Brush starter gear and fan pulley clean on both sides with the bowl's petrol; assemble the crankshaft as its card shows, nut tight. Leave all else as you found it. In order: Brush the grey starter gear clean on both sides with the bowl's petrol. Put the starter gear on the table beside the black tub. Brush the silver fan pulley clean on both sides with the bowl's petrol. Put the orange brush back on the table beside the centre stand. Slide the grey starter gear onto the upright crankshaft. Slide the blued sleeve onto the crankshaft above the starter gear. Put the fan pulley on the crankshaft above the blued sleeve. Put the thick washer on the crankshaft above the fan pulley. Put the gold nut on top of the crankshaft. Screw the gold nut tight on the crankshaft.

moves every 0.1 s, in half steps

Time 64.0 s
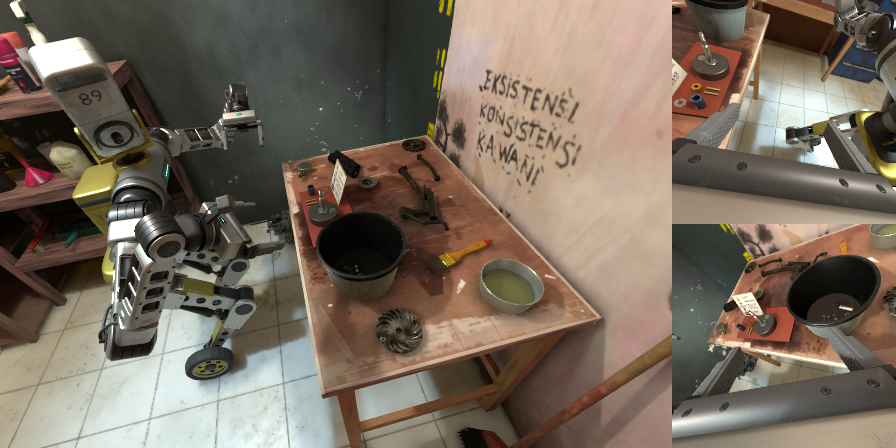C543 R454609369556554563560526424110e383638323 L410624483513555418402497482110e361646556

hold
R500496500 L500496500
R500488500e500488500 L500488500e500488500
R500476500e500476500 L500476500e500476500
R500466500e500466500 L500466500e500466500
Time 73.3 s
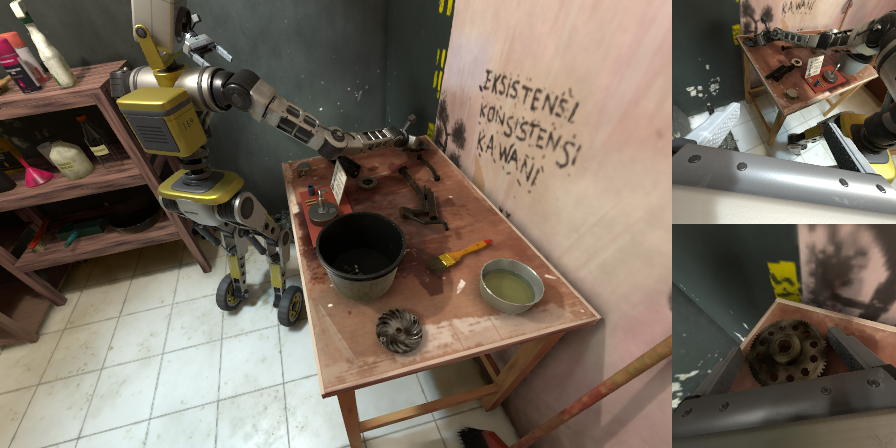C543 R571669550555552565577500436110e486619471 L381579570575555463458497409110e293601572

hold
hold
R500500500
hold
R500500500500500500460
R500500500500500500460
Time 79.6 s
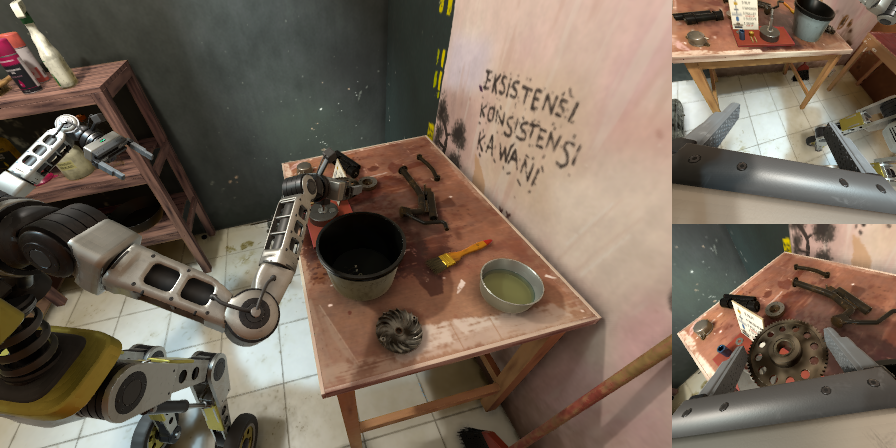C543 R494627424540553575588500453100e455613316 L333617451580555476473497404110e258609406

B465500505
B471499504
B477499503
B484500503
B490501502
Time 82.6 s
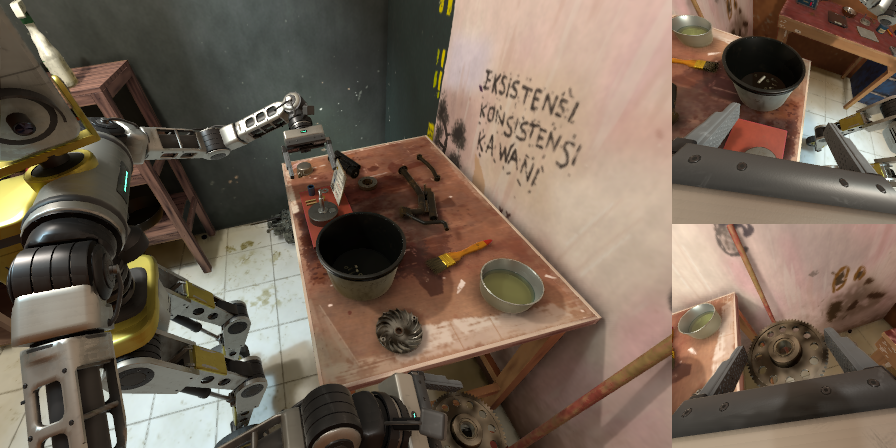C543 R538627273585553504505500400100e425613251 L479617425520555419404496474110e394609466

R500498500 B534497417
B534497418
B533498420
B532498422
B531498426
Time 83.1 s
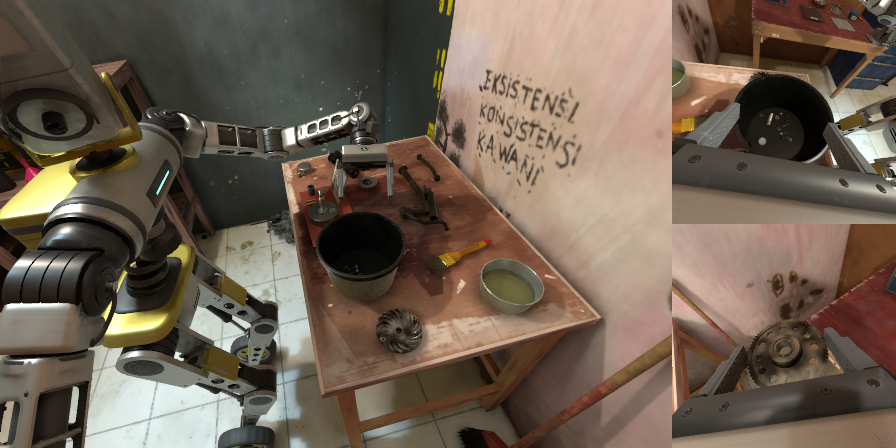C543 R522627231582553479475500403100e408613244 L512617394495555417400497504110e443609458

B530498429
B528498432
B526498436
B524499441
R501498503 B523499445
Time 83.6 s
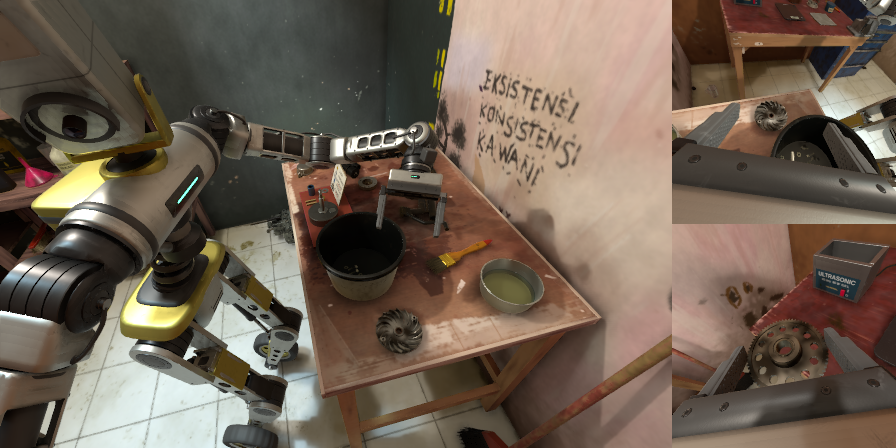C543 R501627202575553459452500412100e393613242 L530617362475555421404496528110e481609440

B521499450
B519499455
L499498502 B516500461
B514500467
B511500473
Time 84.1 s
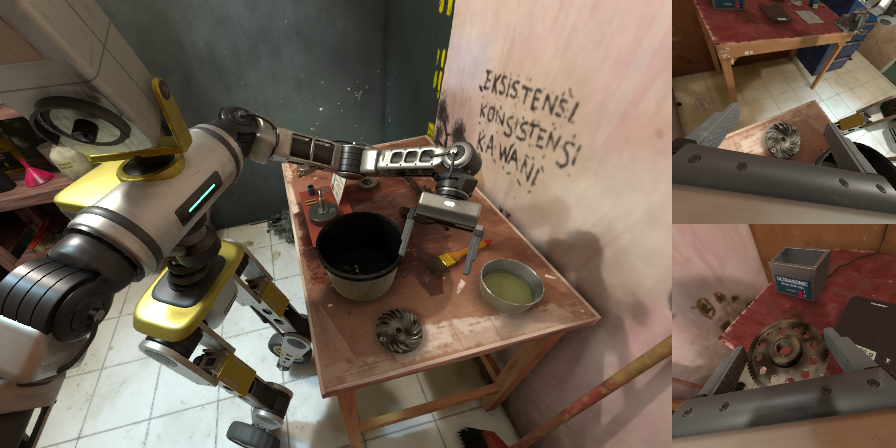C543 R485627187568553449440500420100e384613243 L538617341463555425409497542110e502609425

R502498501 B509500478
L499500502 B506500484
R502496501 L500500504 B504500491
hold
hold
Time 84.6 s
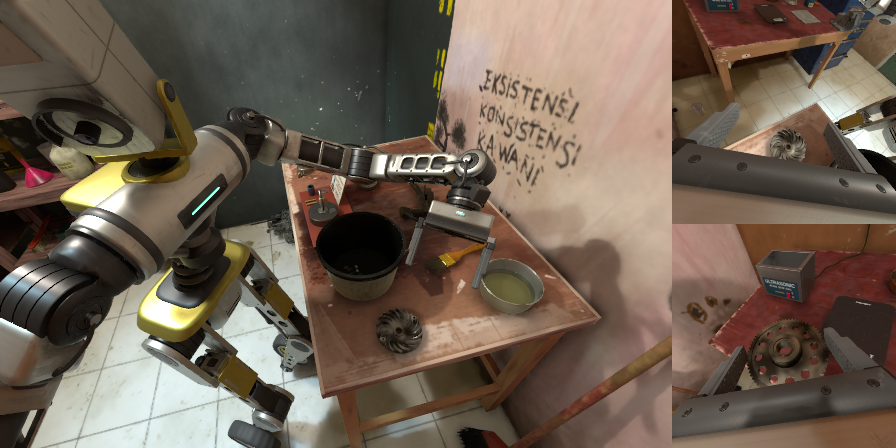C543 R481627183565553446436500423100e381613243 L539617336460555427411497546110e508609419

L500500500
hold
hold
L506508511504504497500
L512518526506508492500
L524536547512516484500
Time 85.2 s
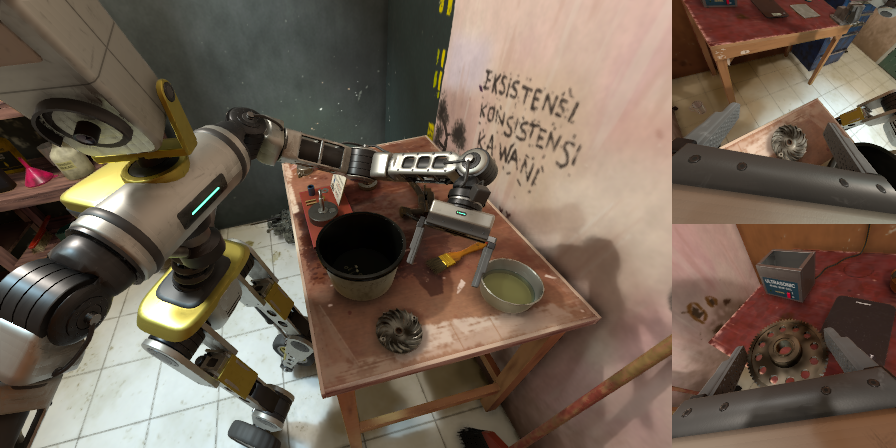C543 R481627183565553446436500423100e381613243 L541619338460558429412498548110e508608420

L535552567519524478500
L545566583524530472500
L551578594526532468500
L554582598529534467500
L555582599529536467488
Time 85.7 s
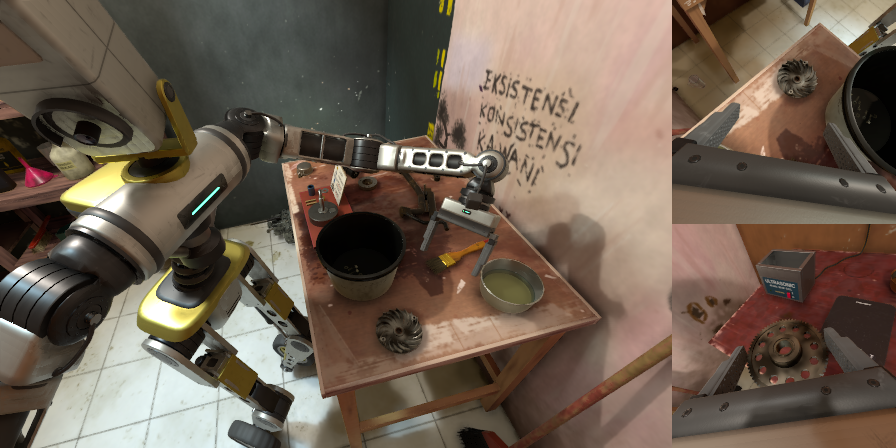C543 R481627183565553446436500423100e381613243 L553637360462581455429506571110e511601420

L554582596529536467500
L553582593528534469482
L551572585524530472500
L544562571523526475481
L532544550516520481500
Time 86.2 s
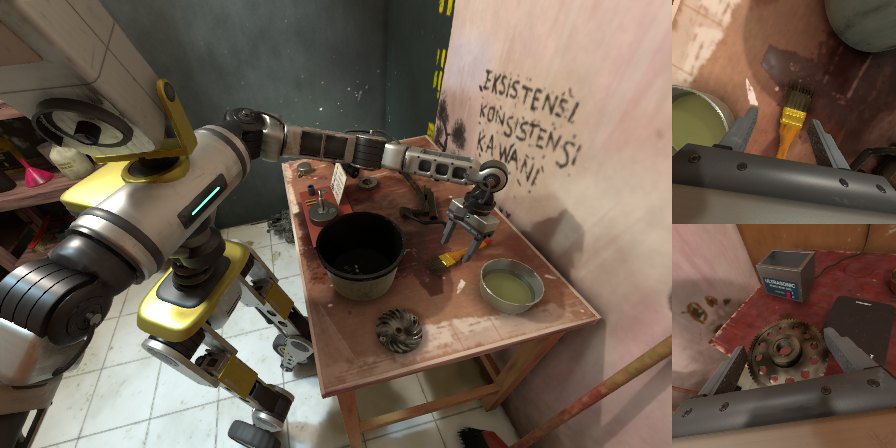C543 R481627183565553446436500423100e381613243 L566657384477596486454502589062e513598419

L520526529510512489500
L508512515505504494500
hold
L500500500
hold
hold
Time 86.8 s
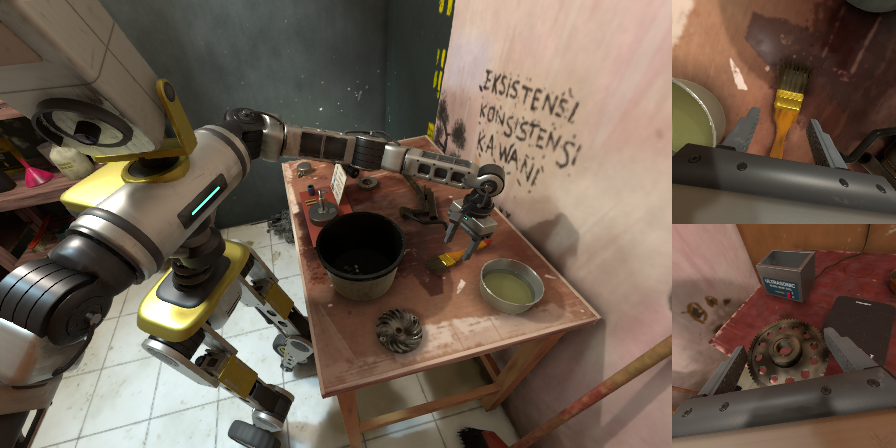C543 R481627183565553446436500423100e381613243 L569661388482598492459500591062e512599419

L497506501
L495514502
L490524502
L489532499
L489534499
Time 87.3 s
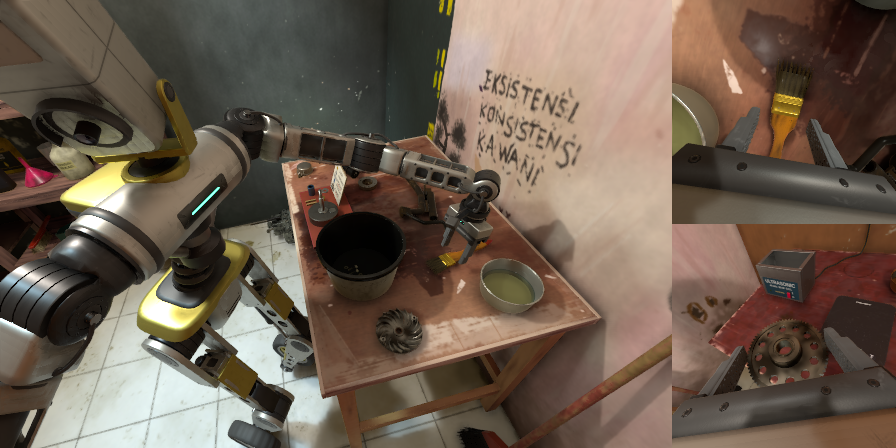C543 R481627183565553446436500423100e381613243 L567666388482598492459500591062e511601420

L494532499
L496524498
L496514498
L498506499
hold
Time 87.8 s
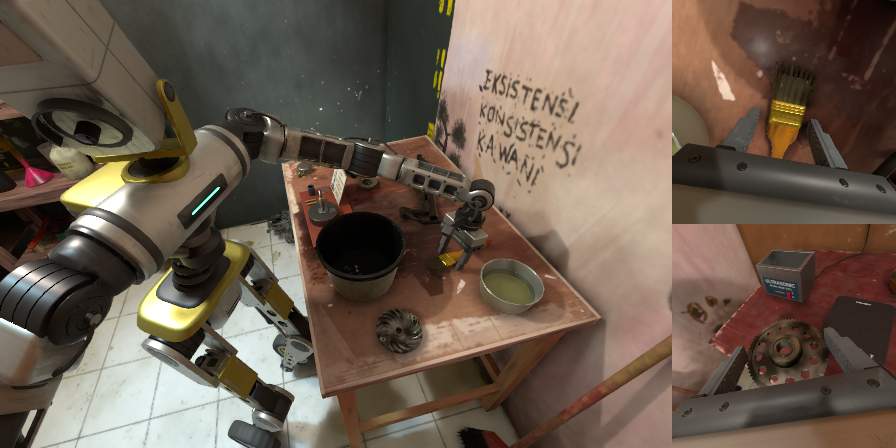C543 R481627183565553446436500423100e381613243 L566671388482598492459500591062e511603419

hold
hold
L499500502500500500460
L499500502500500500460
L500500500500500500460
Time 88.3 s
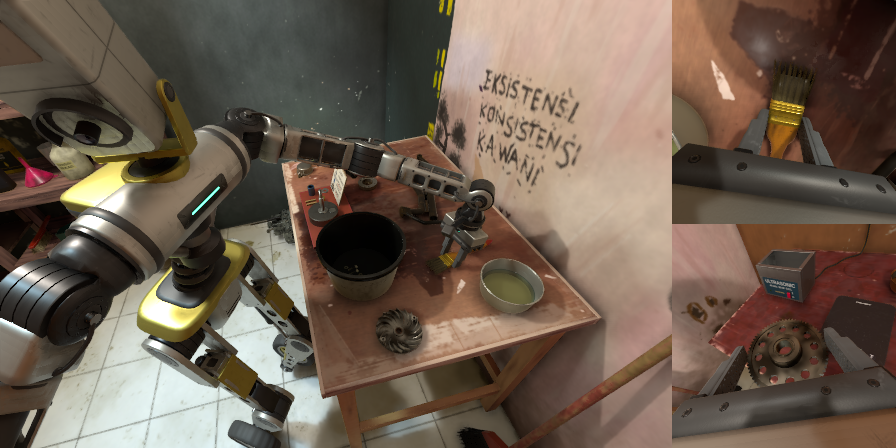C543 R481627183565553446436500423100e381613243 L566671388482598492459500591040e511603419

L500500500500500500490
L500500500500500500490
L500500500500500500490
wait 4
R507496514504498495500 L500492500
R515496529513494491500 L500484500
R527492555526488481500 L507468499499502497500
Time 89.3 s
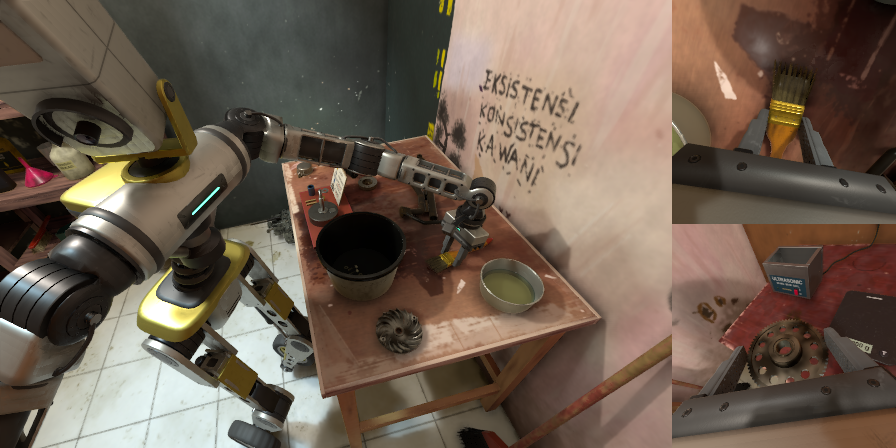C543 R483626188570553452439508421100e381613244 L566669388482598492459500591040e511603420

R541488579539482474500 L517452492498506490500
R553488604551478471500 L533436482499516478500
R559488618562476472500 L550430473498526466500
R560490623568478477500 L568430459498534457500
R559492625572480483500 L577434450500538449500e504484495
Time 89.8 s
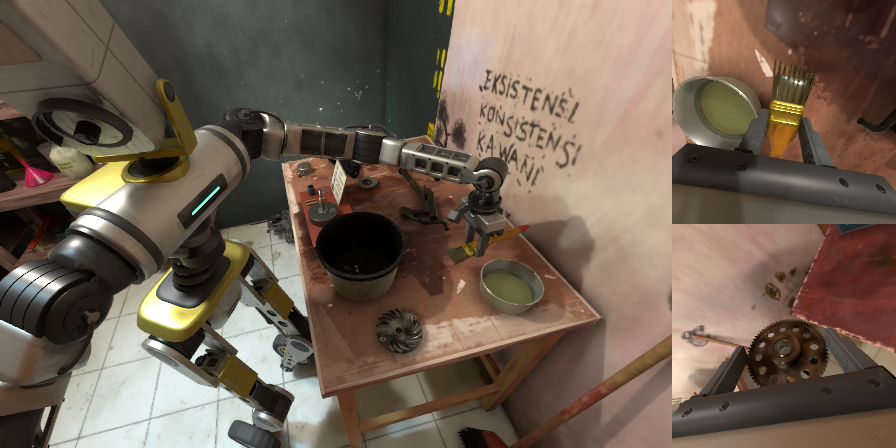C543 R498624217587548495462562432100e385618246 L579651380508599492482510598040e512597423

R559496625574482493500 L579440440500542443500
R557500624575484500500 L578448437498542442500
R555502623574488508500 L575456434498542442500
R555506623573490514500 L570464431498542442500
R554510620570492520500 L559472435500536447500
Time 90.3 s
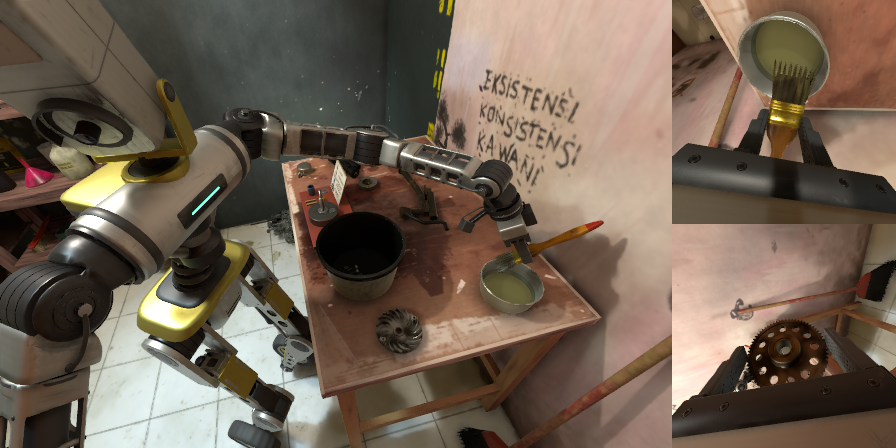C543 R513625250583541537463591482100e399624247 L599639363553582479526508596040e513595420

R555514618570492524500 L548482445501530456500
R553516618568496530500 L534490461499522469500
R554518616564498532500e573530538 L520498476500512480500
R555522614561500535500e571530546 L507500490500506491500
R555524614559502539500e569524550 L502500496499502497500
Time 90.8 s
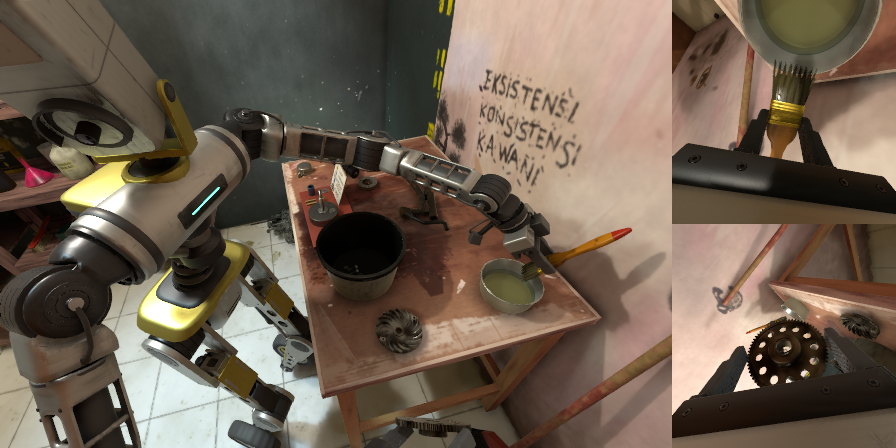C543 R528630281571533562438572533100e419632256 L606637355565570471541500591040e513597416

R554526611557504540500
R555530610554506541500
R554532607553508542500
R554534607550510543500
R555538605550512545500
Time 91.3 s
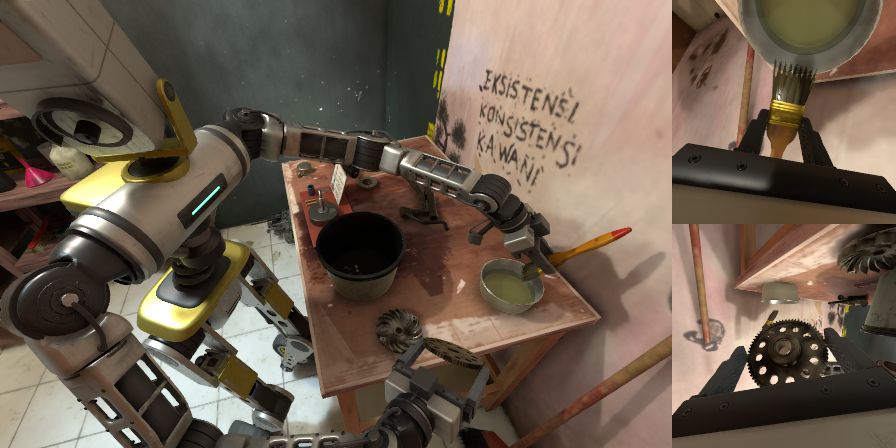C543 R543638310564526572423519561100e435636271 L606637355565570471540501591040e513597416

R556538601548514544500
R551536590541514539500
R541532577535512534500e536500565
R528522553525508523500
R516514532516506514500
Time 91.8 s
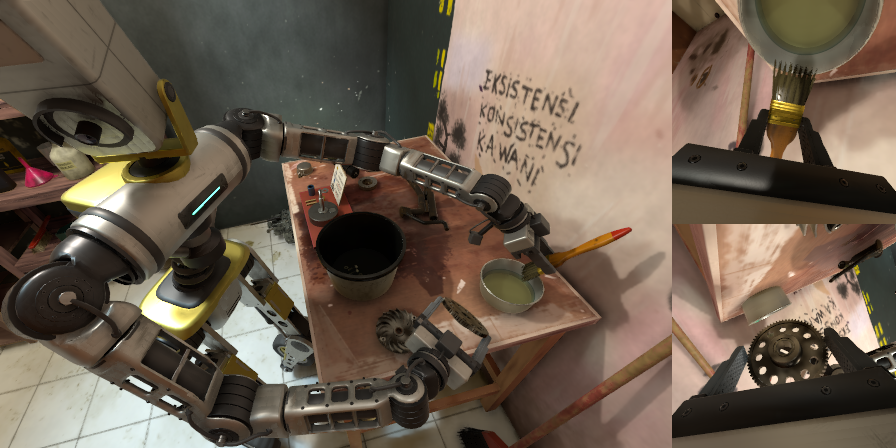C543 R554647330564522573431475568100e446636288 L606637355565570471540501591040e513597416

R507506512
hold
R500500500500500500500
hold
L497500501
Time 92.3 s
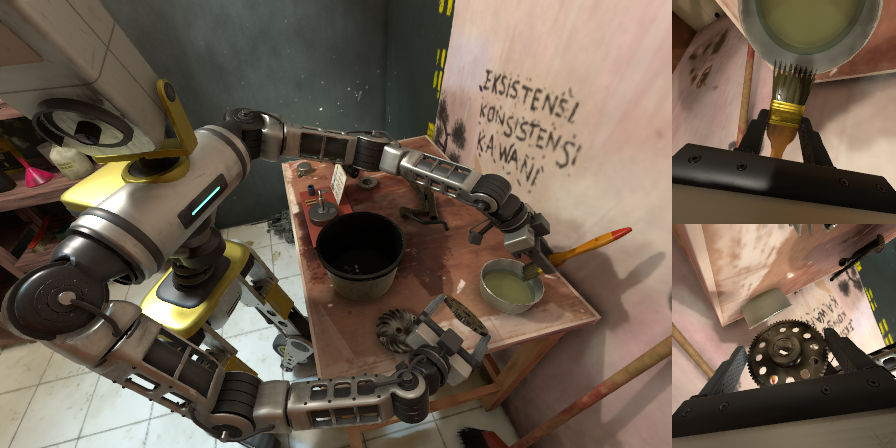C543 R555647332564522573432473568100e447636289 L606637355565570471540501591040e513597416

L497506501
L494516504501500498500
L489530506
L483544508
L479554508
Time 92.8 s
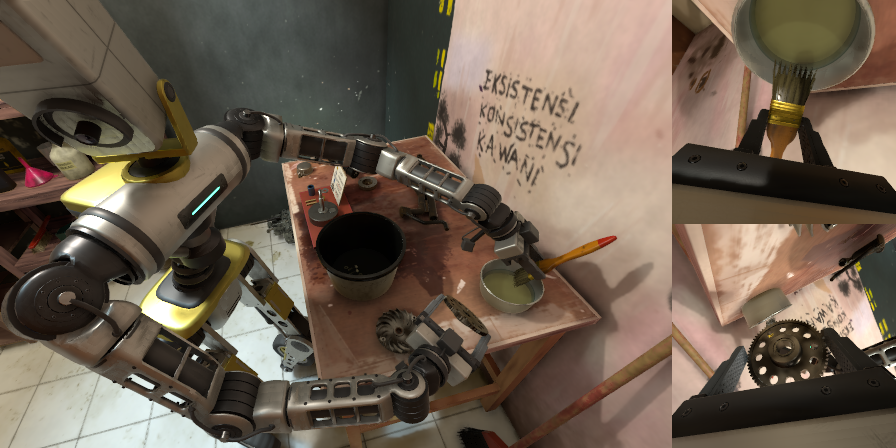C543 R555647332564522573432473568100e447636289 L603645356566569471540500591040e512600419

L478558510
L479550508
L484540506
L491526505
L496514503
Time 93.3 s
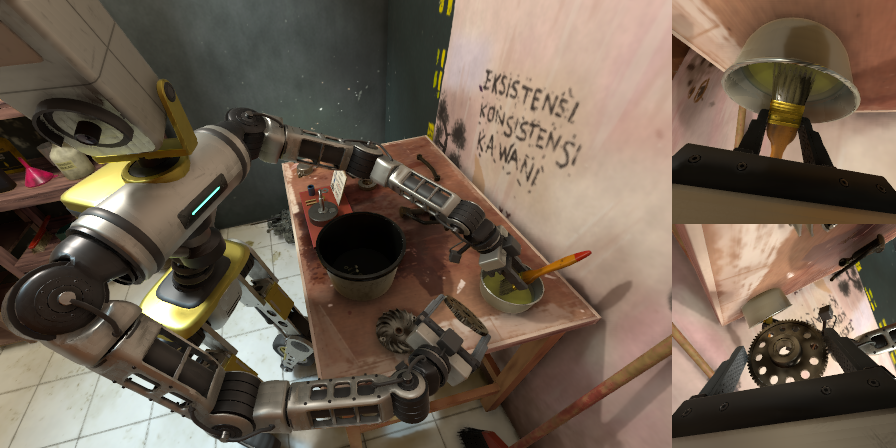C543 R555647332564522573432473568100e447636289 L599656358566569471540500591040e509606421

hold
L498500499
hold
hold
L502492501
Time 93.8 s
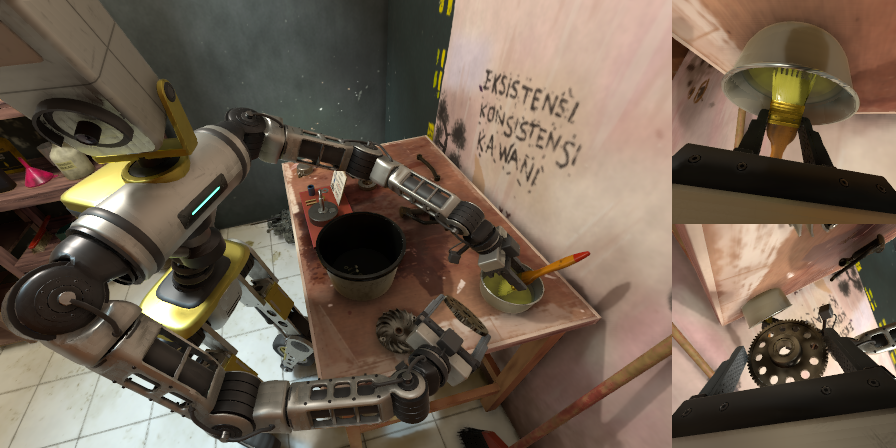C543 R555647332564522573432473568100e447636289 L598656358566569471540500591040e509606421

L505484498
L511468494
L513454491
L512442488497498501500e509482491
L502440481493496506500e509484491
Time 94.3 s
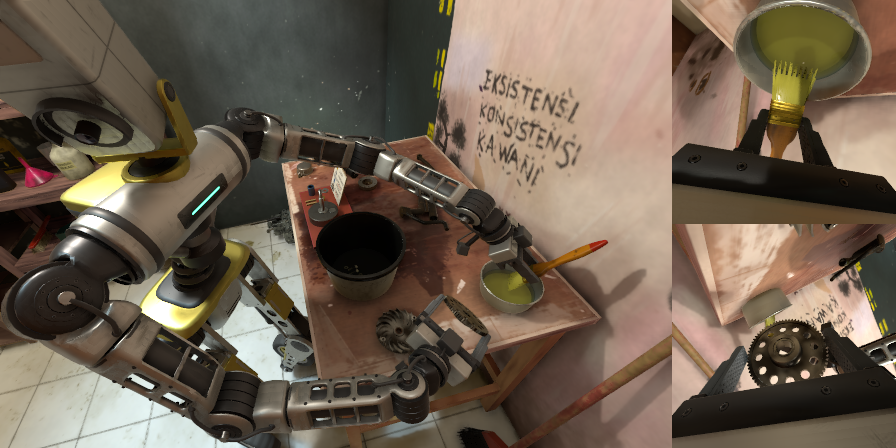C543 R555647332564522573432473568100e447635289 L601645356565570470539502592040e511602420

L477444469482490514500
L450450455470482521500
L424462445460476528500
L406478436455474534500
L407494439459478532500
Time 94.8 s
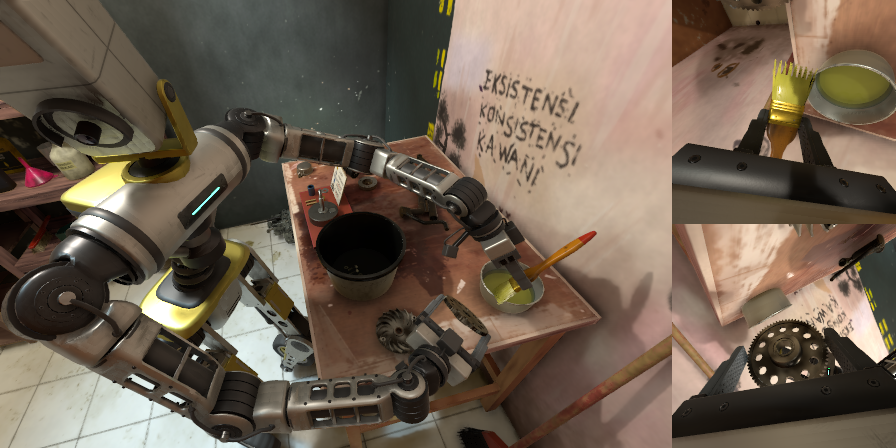C543 R555647332564522573432473568100e447636289 L584635342555573459517539591040e510603422

L419506447466484526500
L440514463478492518500
L461516475489496510500
L479512488
L492506494
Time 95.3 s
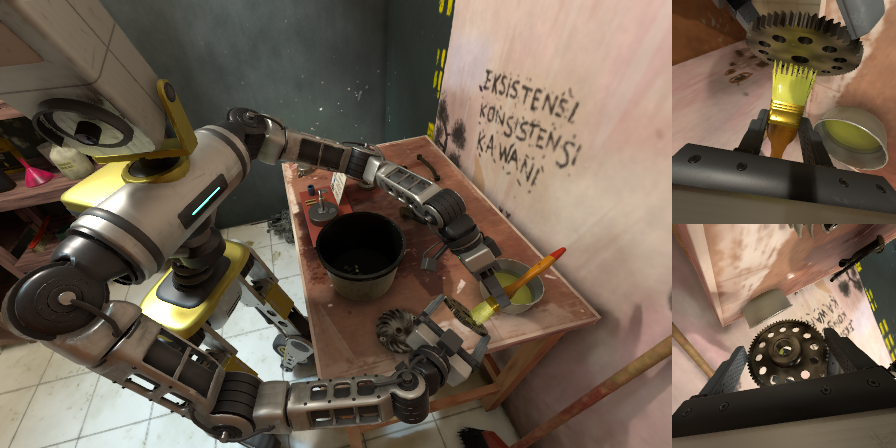C543 R555648331564523573432473568100e447636289 L572637335550572452506552585040e508608422

R500496500
hold
hold
hold
L496500494
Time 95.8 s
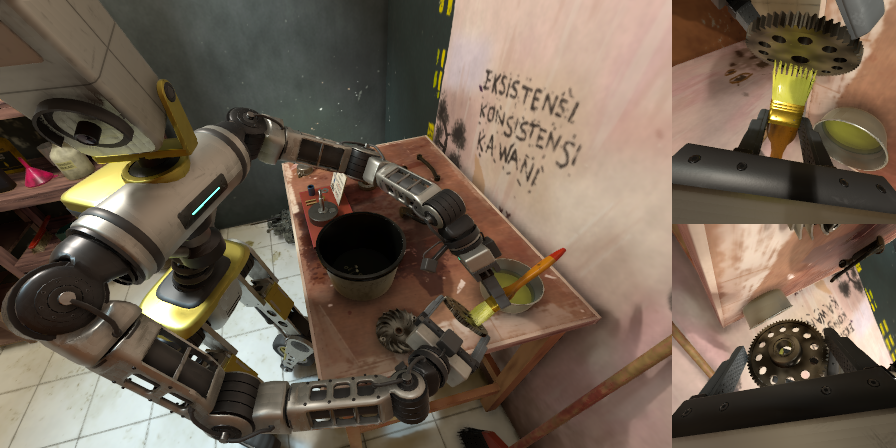C543 R555648331564523573432473568100e447636289 L572638334550572452506552585040e508608422

L495486473
L494476455
L496498489
L499528539
L503542565e476520551
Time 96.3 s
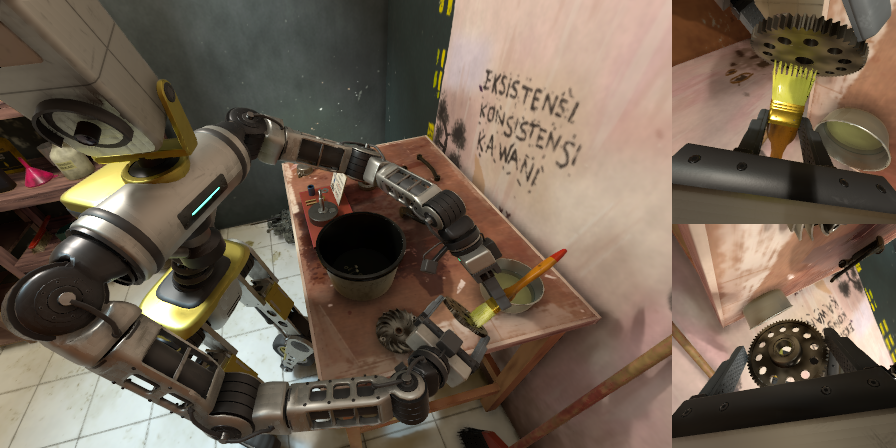C543 R555648331564523573432472568100e447636289 L572638335550572452506552585040e508608421

L500534551
L496502498
L495472449
L494462433
L493474453
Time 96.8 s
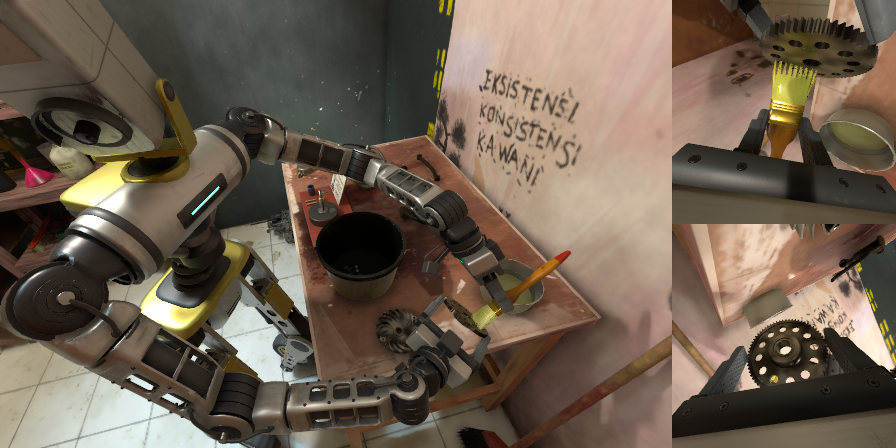C543 R555648331564523573432473568100e447635289 L572635330550572452506552585040e508608419

L497506507
L501536554
L502542563
L501526536
L496492480
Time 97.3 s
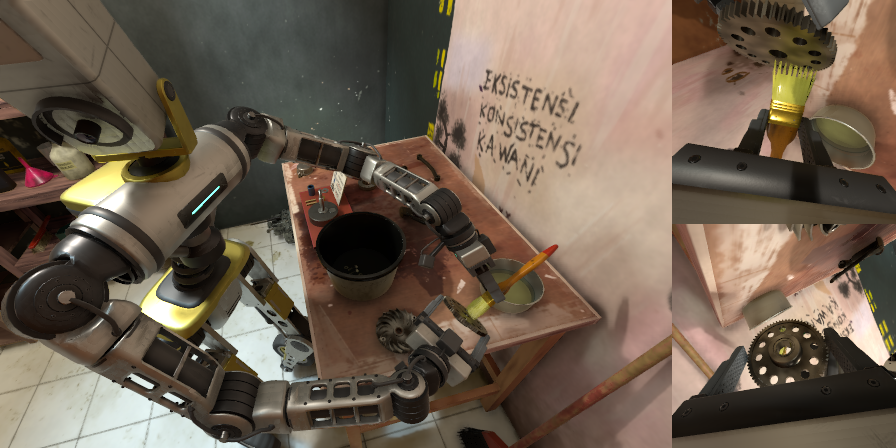C543 R555648331564523573432473568100e447635289 L572641339550572452506552585040e506610426

L493466439
L492464437
L495484469
L498516523
L502540563
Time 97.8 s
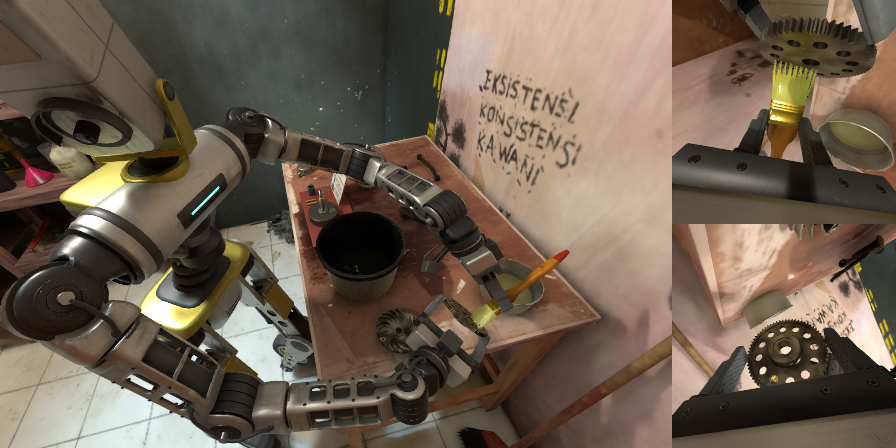C543 R555648331564523573432472568100e447635289 L572637334550572452506552585040e508608420

L502538556
L500514518
L495482464
L493460430
L492470446
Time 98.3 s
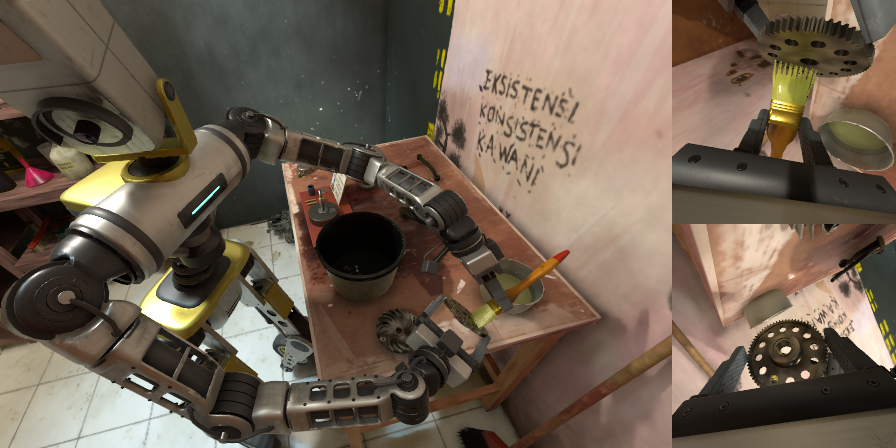C543 R555648331564523573432473568100e447635289 L572635330550572452506552585040e508608420

L494496489
L500526538e485518533
L502546567
L501532545
L497502501
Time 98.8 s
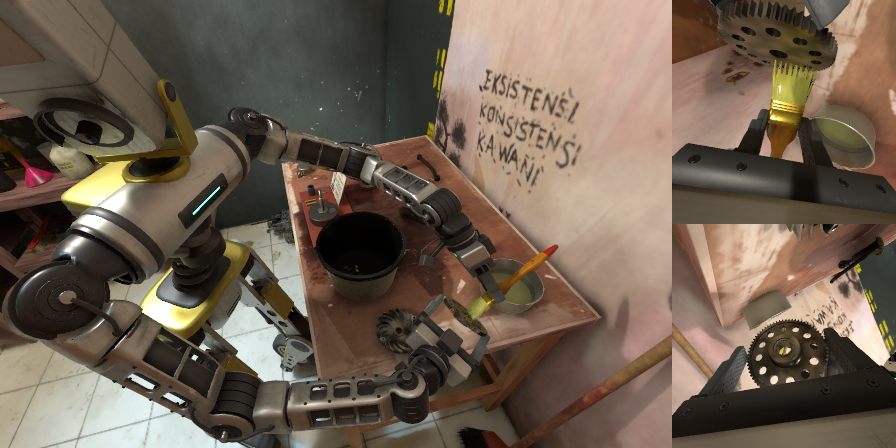C543 R555648331564523573432473568100e447636289 L572641339550572452506553585040e506610426

L493474453
L492458428
L494476457
L497506505
L502536552
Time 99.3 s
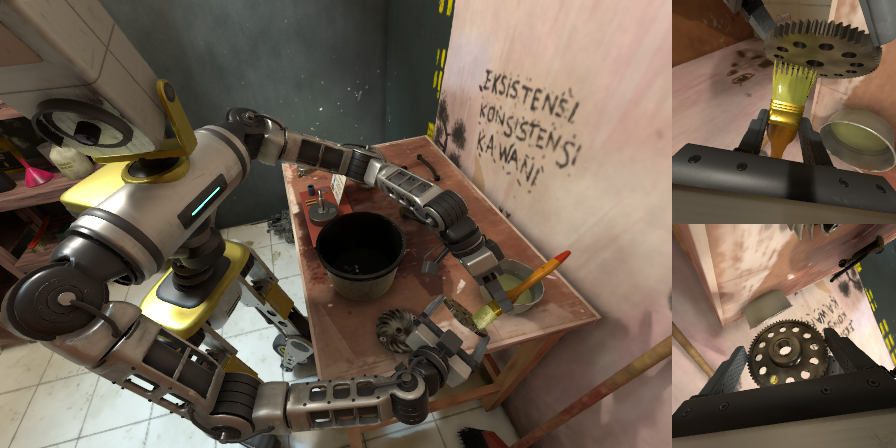C543 R555648331564523573432472568100e447636289 L572636332550572452506553585040e508608419

L504546568
L500524533
L496492480
L493466439
L490460431
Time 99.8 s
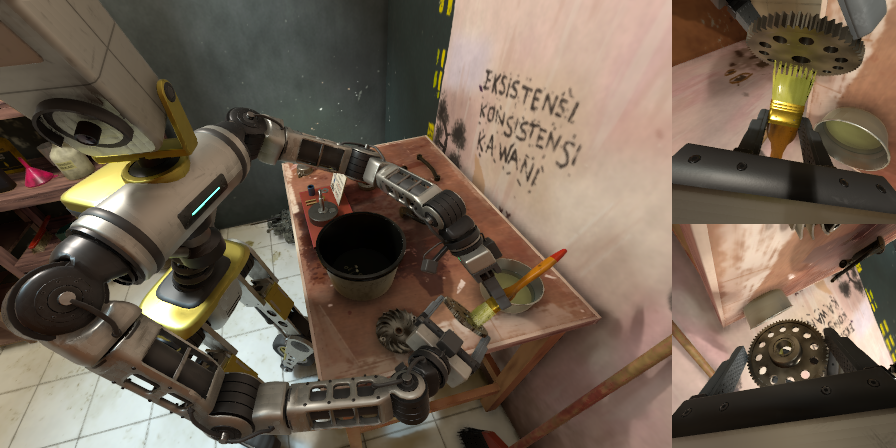C543 R555648331564523573432473568100e447636289 L572636332550572452506552585040e508608421

L495484473
L500518524
L502540561
L501540560
L498514514
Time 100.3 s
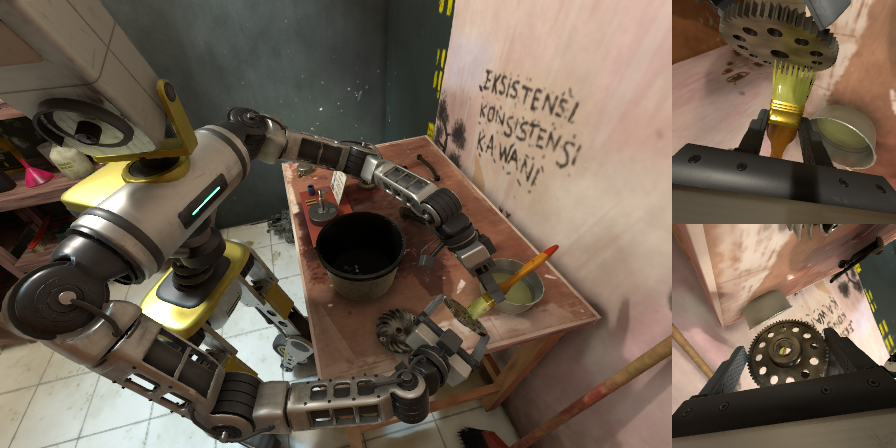C543 R555648332564523573432473568100e447636289 L572641340550572452506553585040e506609426

L495484469
L494480462
hold
L497500496
hold
hold
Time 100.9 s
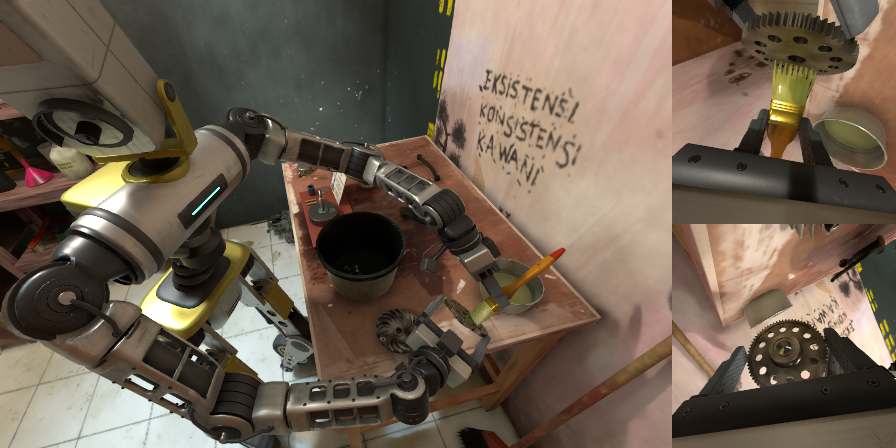C543 R555648331564523573432473568100e447636289 L572638335550572452506552585040e508608422

L503498499
L510492502
L524484511502502496500e504494497
L541480521508504493500e506488496
L559484534518510486500
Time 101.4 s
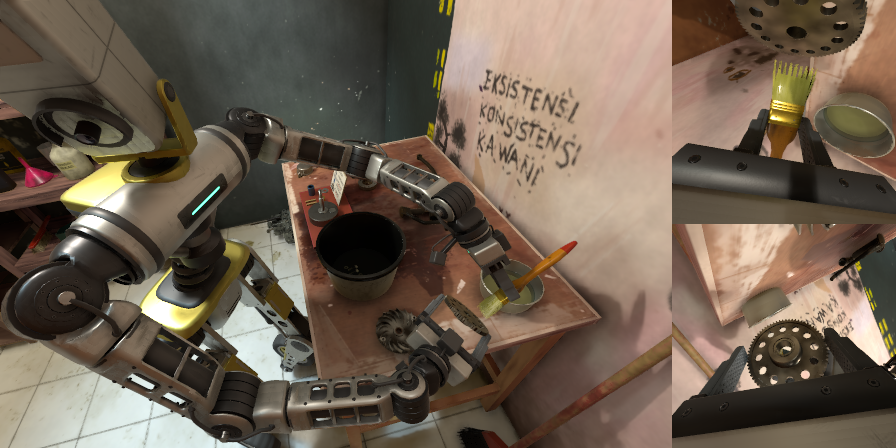C543 R555647331564522573432473568100e447635289 L578635338551573454510548587040e509607422

L575494546528516478500
L586508558539522469500
L588522563544524463500
L574536559542522467500
L551546551534518474500
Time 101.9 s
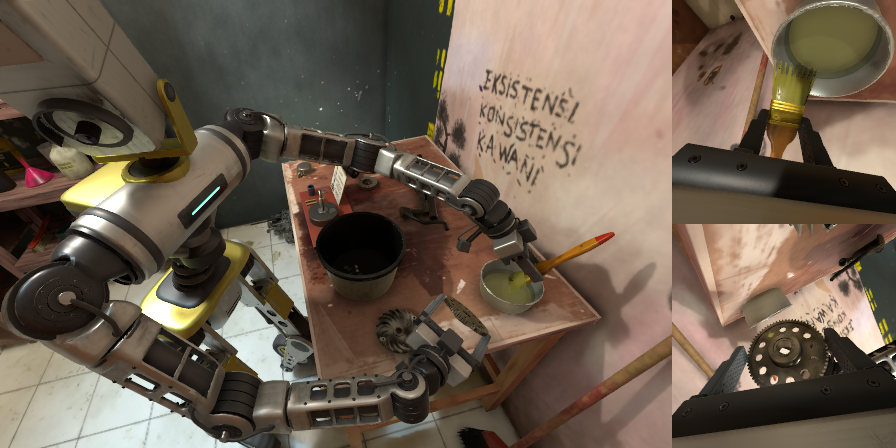C543 R555647331564522573432473568100e447635289 L599641353563571468536509593040e512601420

L525554536521512483500
L502562525513506491500
L489558515
L487546509
L489530506
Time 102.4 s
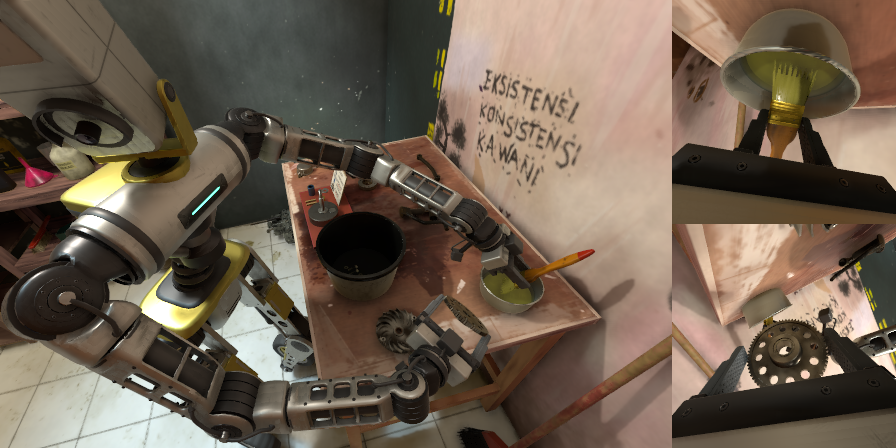C543 R555647331564522573432473568100e447635289 L599655358566569471541499591040e509605421

L494516504
hold
L497502501
hold
hold
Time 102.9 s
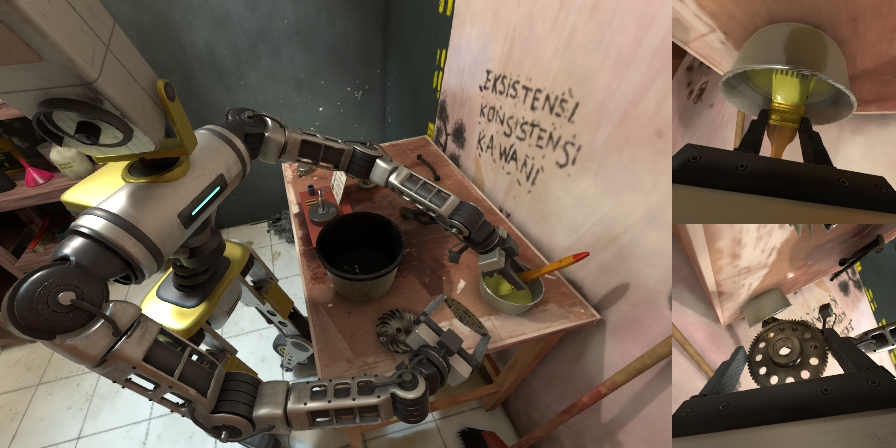C543 R555647331564522573432473568100e447635289 L599656358566569471541499591040e509606421

L503490499
L506482496
L511468494
L514456493
L512442488496498503500
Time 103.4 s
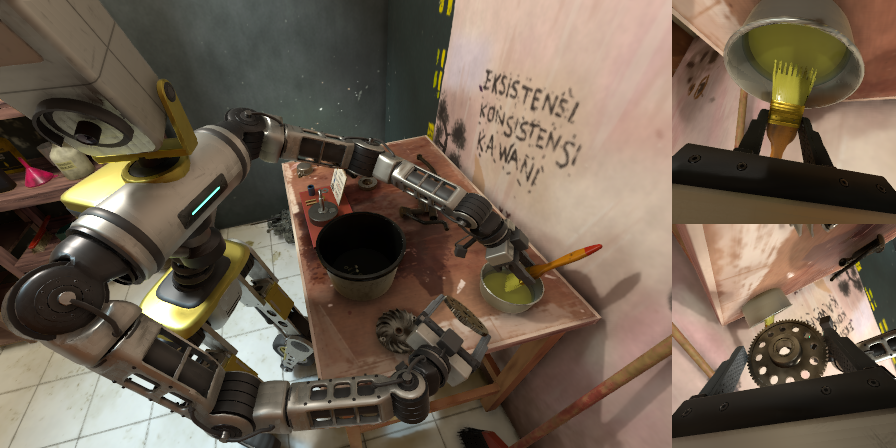C543 R555647331564522573432473568100e447635289 L601648357566570471540500591040e510603420

L500438480491496505500
L476442467481488513500
L450450455470482521500e498502504
L423462442460478528500
L405476434453476533500
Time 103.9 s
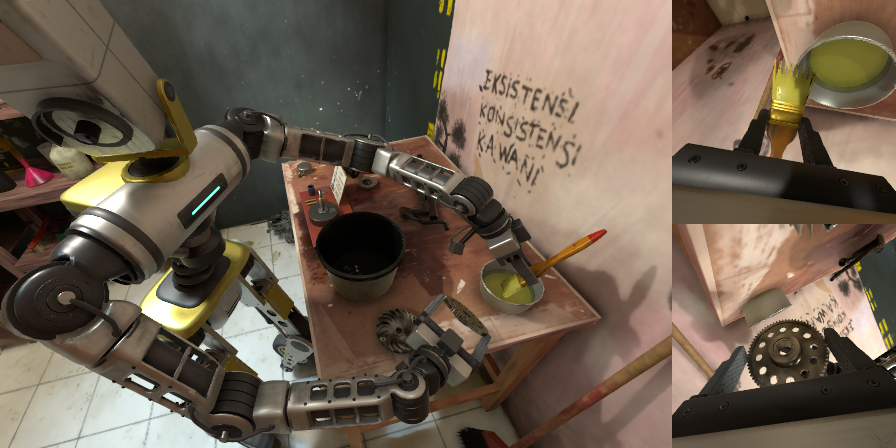C543 R555647331564522573432473568100e447635289 L589635345558572462524530592040e511602421

L405492438458478533500
L419504447468484527500
L441514461479490517500
L463516476487496509500
L480512486
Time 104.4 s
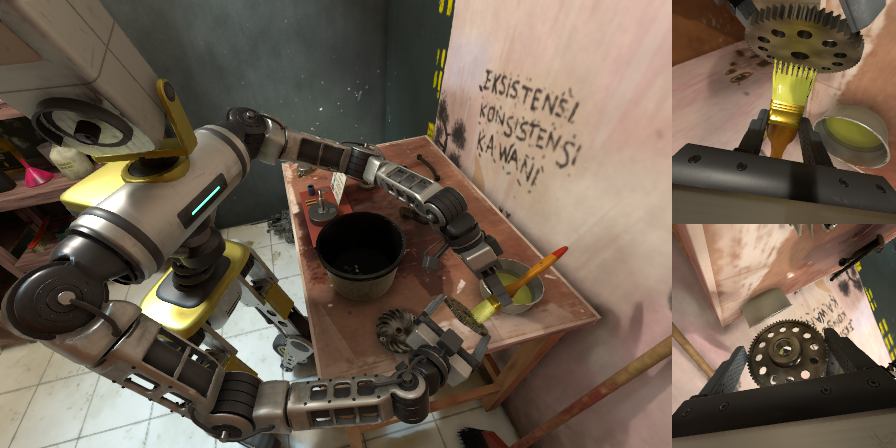C543 R555647331564522573432473568100e447635289 L572637335550572451507553585040e508608422

L492506494
hold
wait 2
L496502498
L496500494
L494486471
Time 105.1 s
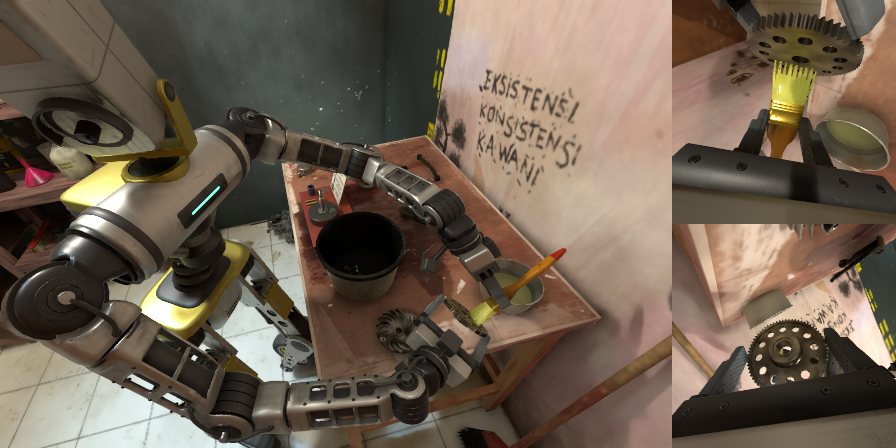C543 R555648331564523573432473568100e447635289 L572637334550572451507553585040e507609422

L493474455
L495494487
L500524533
L503542563
L503538559
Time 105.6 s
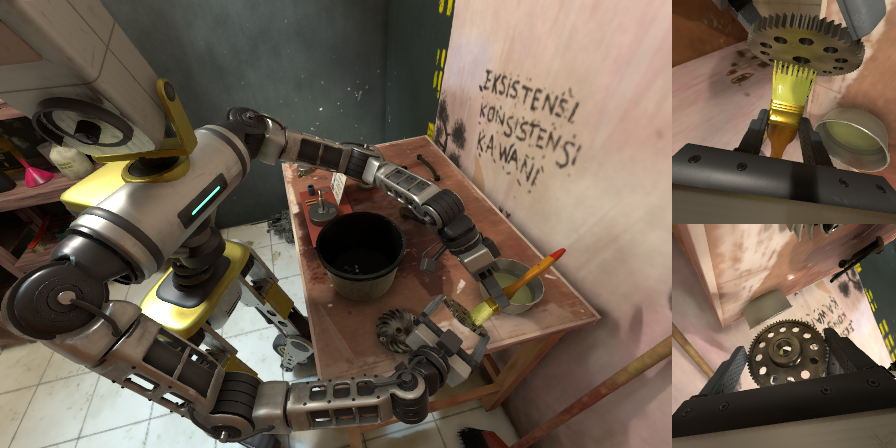C543 R555648331564523573432472568100e447635289 L572639336550571451507553584040e507609424

L499510513
L495480463e510502465
L493462435
L493466439
L496494485
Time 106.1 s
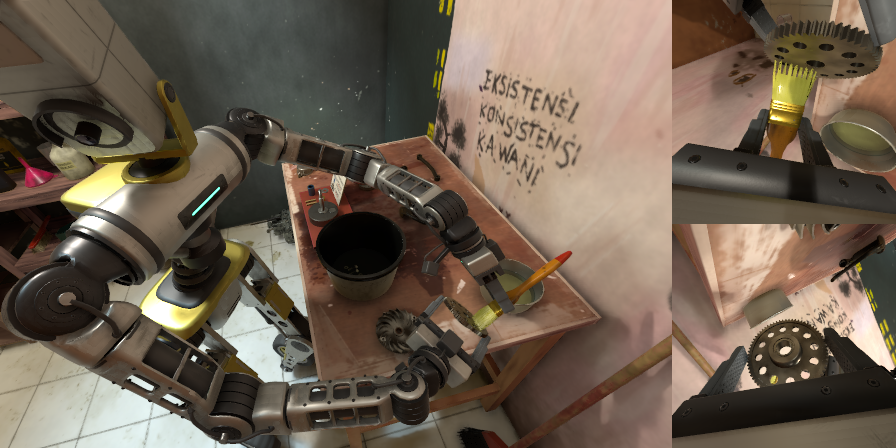C543 R555648331564523573432473568100e447636289 L571635329550572451507553585040e509608418

L499524535
L502542563
L502538556
L499510511
L495480464
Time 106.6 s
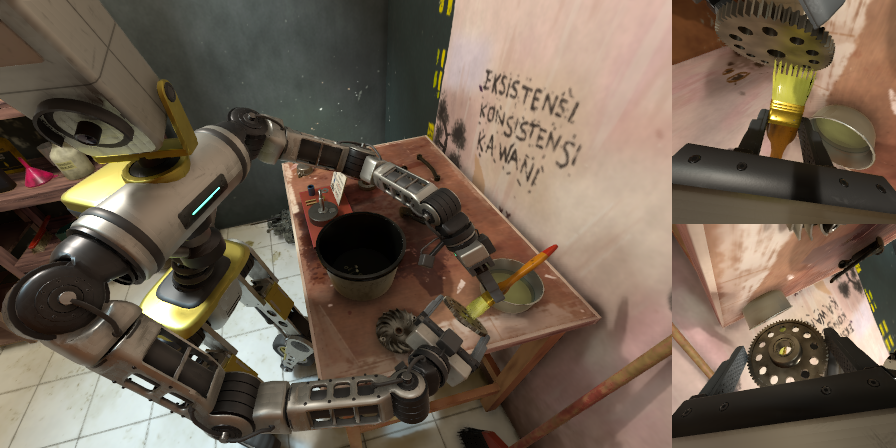C543 R555648331564523573432473568100e447636289 L572640339550572451507553585040e506610426

L493462435
L493466439
L496494485
L499524535
L502542563
